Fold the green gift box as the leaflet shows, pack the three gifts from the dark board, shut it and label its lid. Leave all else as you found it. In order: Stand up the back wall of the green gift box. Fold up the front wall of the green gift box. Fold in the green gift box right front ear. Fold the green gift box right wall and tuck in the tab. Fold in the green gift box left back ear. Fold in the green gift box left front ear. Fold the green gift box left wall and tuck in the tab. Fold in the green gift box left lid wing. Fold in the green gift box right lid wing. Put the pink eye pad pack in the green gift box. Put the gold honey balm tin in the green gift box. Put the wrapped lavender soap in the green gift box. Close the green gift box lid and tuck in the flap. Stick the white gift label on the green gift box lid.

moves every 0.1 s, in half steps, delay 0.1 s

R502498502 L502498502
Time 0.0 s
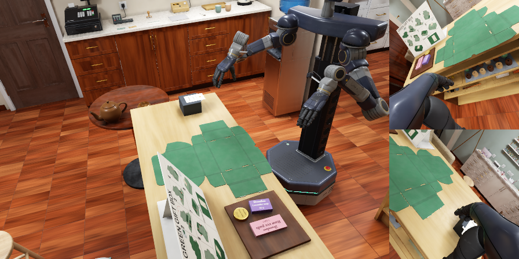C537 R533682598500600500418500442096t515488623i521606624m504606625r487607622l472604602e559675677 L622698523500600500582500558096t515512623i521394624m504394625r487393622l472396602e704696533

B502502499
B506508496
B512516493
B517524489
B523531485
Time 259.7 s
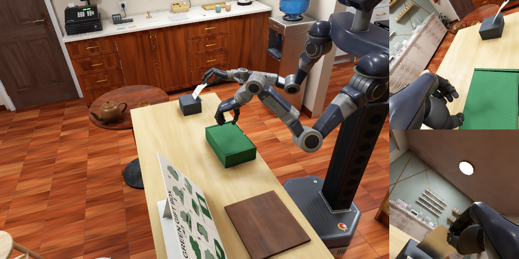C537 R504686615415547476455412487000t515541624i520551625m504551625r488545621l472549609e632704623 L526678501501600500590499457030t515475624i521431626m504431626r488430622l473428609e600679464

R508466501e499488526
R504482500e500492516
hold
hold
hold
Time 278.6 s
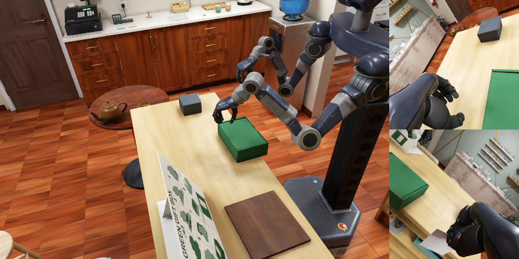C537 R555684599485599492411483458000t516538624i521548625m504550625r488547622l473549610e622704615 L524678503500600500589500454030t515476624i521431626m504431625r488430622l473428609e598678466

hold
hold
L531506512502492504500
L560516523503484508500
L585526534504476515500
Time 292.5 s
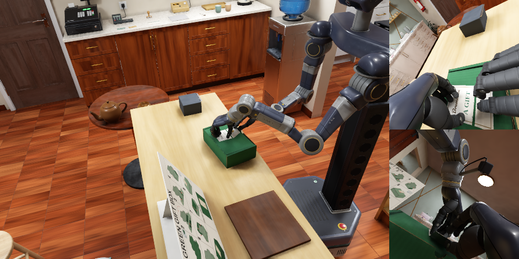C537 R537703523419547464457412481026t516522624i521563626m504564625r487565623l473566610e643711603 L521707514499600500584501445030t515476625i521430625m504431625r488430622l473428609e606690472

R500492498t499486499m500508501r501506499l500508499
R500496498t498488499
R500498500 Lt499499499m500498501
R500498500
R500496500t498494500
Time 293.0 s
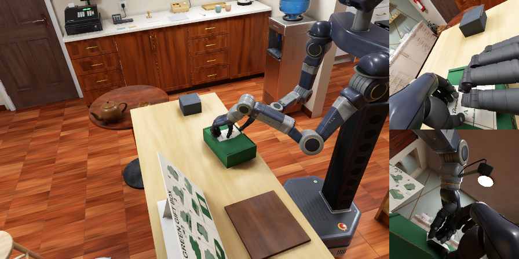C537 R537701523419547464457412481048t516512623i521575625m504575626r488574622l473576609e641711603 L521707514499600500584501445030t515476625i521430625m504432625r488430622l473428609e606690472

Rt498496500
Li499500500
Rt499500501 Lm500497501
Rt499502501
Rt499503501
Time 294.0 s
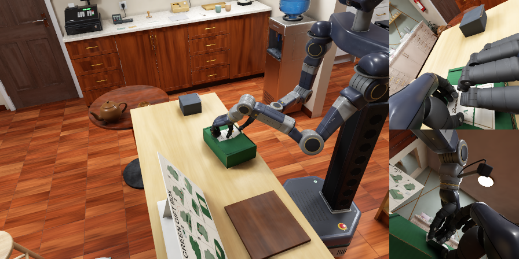C537 R537700522419547464457412481046t515514624i521575625m504575626r488574622l473577609e641711603 L521707514499600500584501445029t515475624i521431626m504431625r488430622l473428609e606690472

R504500502 Li500501500
R508498503t501503500
R512496503t501504500
R511496505 L504508500
R511492505500500502500e506498505 Lm500498501
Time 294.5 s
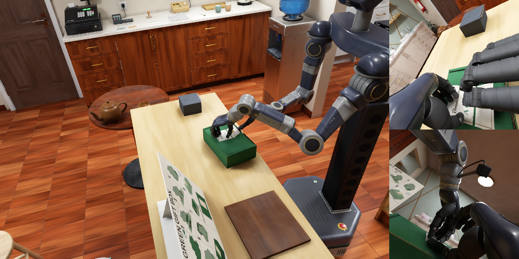C537 R538700523419547465457412481042t515518624i521575625m504575626r488574622l473577609e646711601 L521707514499600500584501445029t515475624i521431626m504431625r488430622l473428609e606690472

R511494505e478494536
R509502505500500500500e476494533
Re490498513
R502500500 Li500499500
Li500499499
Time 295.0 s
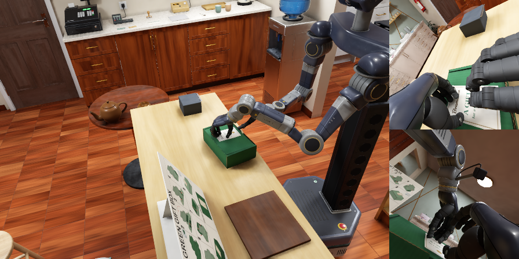C537 R540700524419547464457412481041t515519624i521575625m504575626r488574622l473577609e643711606 L521707514499600500584501445029t515475624i521432626m504431625r488430622l473428609e606690472

R502500500500500498500t500497500i500504501m500504500r500504500l500504500 Lm501498501
R507496505505500491500t500488500i500512501m500512500r500513500l500513500e513502491 L504500500
R513490510508502483500t500480500i500520500m500519500r500517501l500519498e515502492 L506490501i500499500
R517484512508502479500t500475499i500521500m500523500r500520500l500520494e497498506 L511484505i500500501
R522484515511500475500t500480498i500519498m500520499r500519499l500515494e466492530 L523486511m500500499
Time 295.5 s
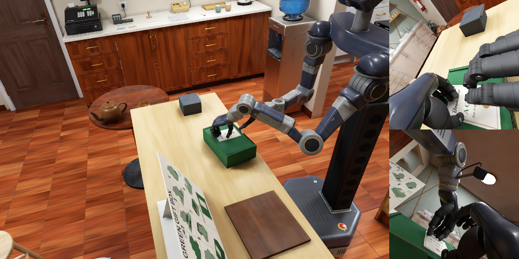C537 R541699525423555467449416479071t515504625i521591626m504590626r488589623l472593608e644711606 L522706514500600500584500445030t515475624i521431625m505429626r488430622l473428609e606689472

R526484515513498471500r500514499e445486542 L532492516m499501499
R524478533516498466500r500508499 L534498516
R524466557519500458500m500502500r500503500 L529502511m500501500
R521458579521500454500 L519512508
R519458593521498456500 L511520505
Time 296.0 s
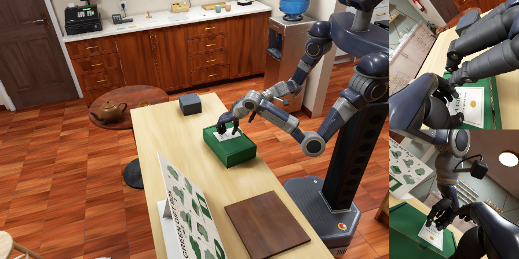C537 R548693536446580476426441469096t515488623i521605624m504606625r487607622l473603603e624703620 L529705517500600500584500445029t515475624i521431626m504430625r488430622l473428609e610693472

R517466601516498464500 L506518503
R514476604513498473500e488456567
R512484606510498479500e516462568 L504500498i500499500e497496494
R509488612508500481500e533466564 L504488498
R507490614506500483500 L516482504500504500500
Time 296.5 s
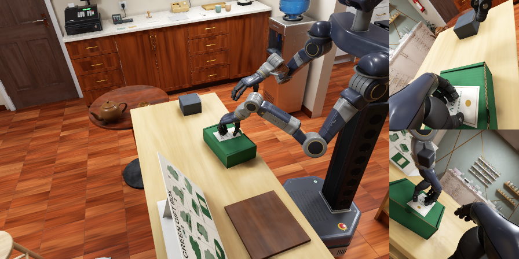C537 R553686564470595487414467460096t515488623i521605624m504606625r487607622l473603603e623691638 L530707518500600500584500445029t515475624i521431626m504431625r488430622l473428609e610693471

R507490610506498485500 L535482512500510500500
R508492604506498487500 L545494513500510500500
R507494593505500489500 L537502510500508500500
R505496579505500491500e531480528 L522512505
R501496563 L510522501
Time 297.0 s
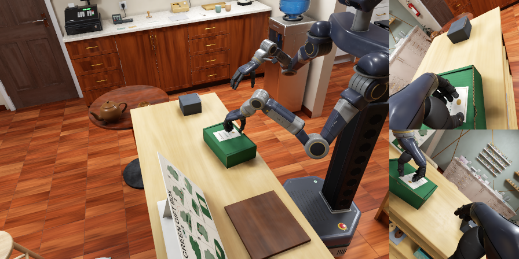C537 R555684592482598491411480458096t515488623i521605624m504606625r487607622l473603603e635686648 L538705521500600500580500440029t515475624i521431625m504430625r488430622l473428609e614696471

R500498538 L504520498
R502500514500500498500 L502510498
L502494496
L503472494500498498500
L503444492500494500500
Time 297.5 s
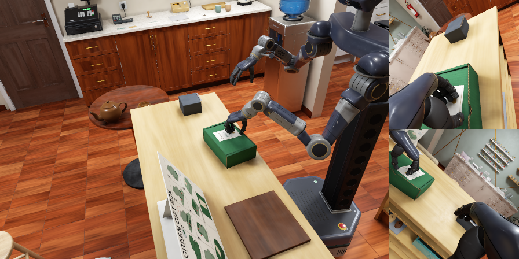C537 R556684599485598492411483458096t515488623i521605624m504606625r487607622l473603603e638686649 L538706520500600500580500440029t515475624i521431625m504430625r488430622l473428609e614696471

L505424491500492500500
L505426491500492500500
L505438493500494500500
R502498498 L502458496
hold
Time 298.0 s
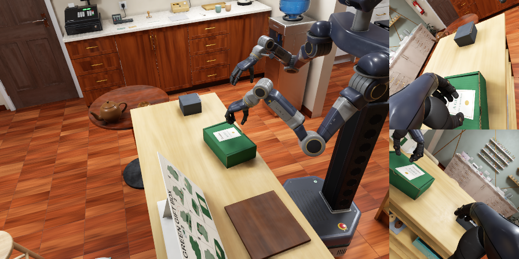C537 R556684599485598492411483458096t515488623i521605624m504606625r487607622l473603603e637685649 L539689519500600500583500445029t515475624i521431625m504430625r488430622l473428609e606689471

hold
hold
hold
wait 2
L502500496
R502500496
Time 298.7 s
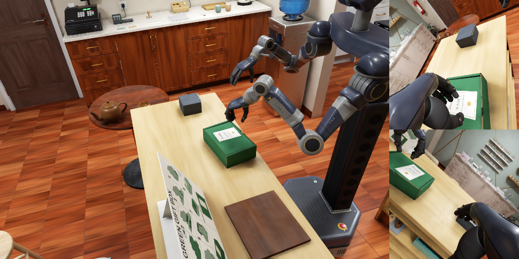C537 R555684599485598492411483458096t515488623i521605624m504606625r487607622l473603603e637685649 L539688518500600500583500445029t515475624i521431625m504430625r488430622l473428609e606689471

hold
R502498498
hold
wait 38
L515496478500496502500t500508501i500493500m500493500r500493500l500493500
L530496453502492504500t500516501i500484500m500485500r500487500l500485500
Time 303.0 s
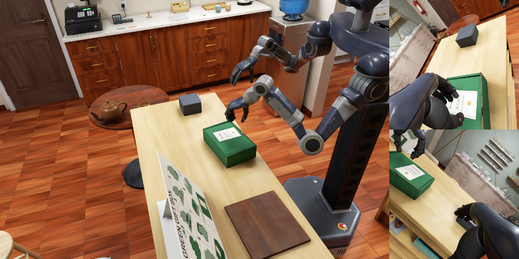C537 R555684599485598492411483458096t515488623i521605624m504606625r487607622l473603603e637685649 L539688518500600500584500445030t515475624i521431625m504430625r488430622l473428609e607690470

L542494430503488506500t500523500i500477500m500481500r500479500l500479498
L550492415503486506500t500526500i500475500m500477501r500478501l499478495e552528470
L557492404503482506500t501523498i500479498m500477500r500479500l499483493e560530471
L562492398503482508500i500488498
L563490394503482508500r500491499
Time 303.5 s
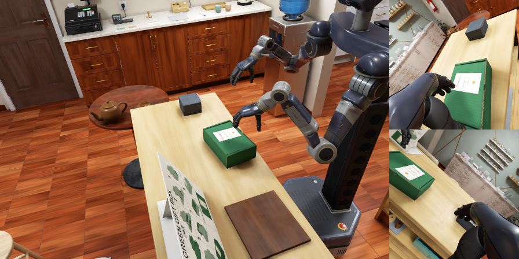C537 R555684599485598492411483458096t515488623i521605624m504606625r487607622l473603603e637685649 L551687496493600503590507457096t515509624i521397625m504398626r487399622l472398604e623699463

L563490394503482508500l500498499
L560492400503482506500
L554494412503484506500
L542494428504488504500
L532496445502492502500
